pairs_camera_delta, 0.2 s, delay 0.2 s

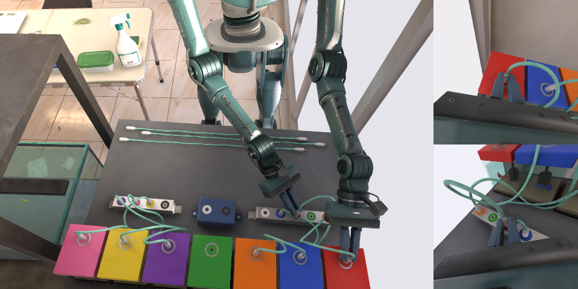R 228 189 851, 49 87 10, -81 49 -31, 10. L 311 260 691, -5 100 4, -100 -6 5, 10. Base. Camera 881, -1 -53 -85

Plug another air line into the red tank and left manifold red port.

R: position x=-11 y=+18 z=+39 rotation rx=+4.9 ry=-2.3 rz=+2.1 grip=-10 | L: position x=-1 y=+18 z=+35 rotation rx=+4.8 ry=+0.3 rz=+0.6 grip=-10
